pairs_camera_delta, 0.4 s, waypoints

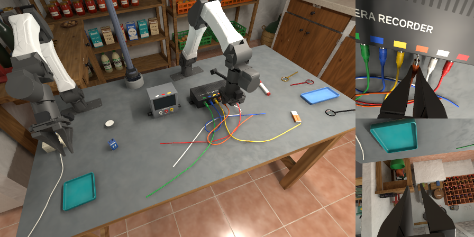R -335 100 542, 36 93 -1, 90 -34 28, 19. L 213 -78 819, 7 70 71, 94 -28 19, 10. Camera 599, -6 -68 -73

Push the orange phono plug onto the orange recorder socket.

R: position x=+0 y=+0 z=+0 rotation rx=+0.0 ry=+0.0 rz=+0.1 | L: position x=-3 y=-5 z=+4 rotation rx=+0.4 ry=+0.0 rz=+0.4 grip=-10
